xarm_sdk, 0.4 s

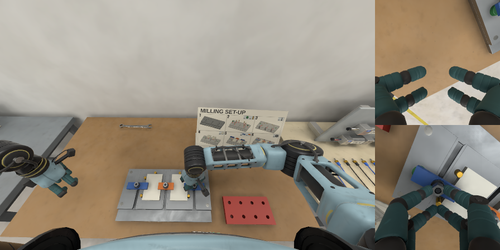R 297 -20 83, 0 0 -100, -50 86 0, 12, tips 18 -13 131, 19 15 131, -19 5 128, -19 -6 128. L 273 450 162, 0 0 -100, -58 -82 -1, 29, tips 19 23 109, 19 -23 109, -19 -23 109, -19 23 109. Base. Head 0 50. Camera 130 2 668, 65 0 -76, 0 -100 0
right.set_servo_cartesian([296.7, -20.4, 82.7, 179.8, -0.1, -149.7])
right.set_gripper_position(89)
right.move_thumb(18.3, -13.0, 130.6)
right.move_index(18.6, 14.9, 130.6)
right.move_middle(-18.6, 5.5, 128.2)
right.move_ring(-18.6, -6.4, 128.2)
left.set_servo_cartesian([273.0, 450.4, 161.5, -179.7, 0.0, -35.2])
left.set_gripper_position(221)
left.move_thumb(18.6, 22.7, 108.6)
left.move_index(18.6, -22.6, 108.7)
left.move_middle(-18.6, -22.9, 108.9)
left.move_ring(-18.6, 23.5, 109.0)
base.move(0.0, 0.0, 0.0)
head.move(-0.1, 49.7)

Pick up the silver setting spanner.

right.set_servo_cartesian([297.1, -39.5, 82.3, 179.9, -0.3, -211.4])
right.set_gripper_position(0)
right.move_thumb(18.2, -5.0, 127.6)
right.move_index(18.6, 1.9, 125.6)
right.move_middle(-18.6, 0.5, 126.2)
right.move_ring(-18.6, -1.5, 126.2)
left.set_servo_cartesian([273.2, 450.5, 161.4, -179.6, 0.0, -35.2])
left.set_gripper_position(225)
left.move_thumb(18.6, 23.4, 108.5)
left.move_index(18.6, -23.3, 108.7)
left.move_middle(-18.6, -22.7, 109.0)
left.move_ring(-18.6, 23.9, 108.5)
base.move(0.0, 0.1, 0.0)
